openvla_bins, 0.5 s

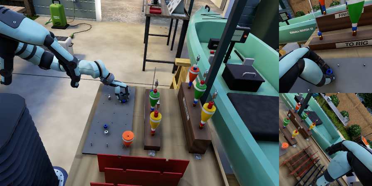R -153 -23 280, -8 77 63, 99 -3 16, 81, tips 13 -10 103, 18 89 104, 3 90 105. L -77 35 902, 17 96 22, -88 25 -41, 6, tips 13 -24 104, 13 -50 105, 6 -36 62. Base. Camera 616, 7 -77 -63

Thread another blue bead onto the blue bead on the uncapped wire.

128 128 128 128 128 128 255 128 128 128 128 128 128 128 128 128 129 124 125 128 128 128 0 129 121 126 130 135 125 128 128 126 128 128 128
